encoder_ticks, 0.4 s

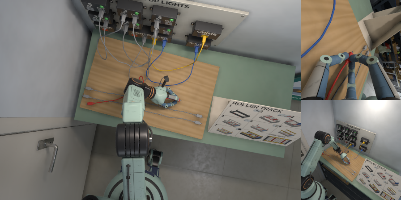R joints -11 40 103 116 -67 30, 463 -109 910, -1 -83 -56, -87 -27 41, 6, tips 0 -14 145, 4 2 141, -11 9 146. Torso joints 270. Base. Camera 347 27 2015, 8 -1 -100, 17 -98 2
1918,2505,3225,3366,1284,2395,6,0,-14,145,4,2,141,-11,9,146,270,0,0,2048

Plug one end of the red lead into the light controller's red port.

1905,2490,3240,3357,1281,2402,0,0,-5,140,3,2,140,-1,-6,138,270,0,0,2048
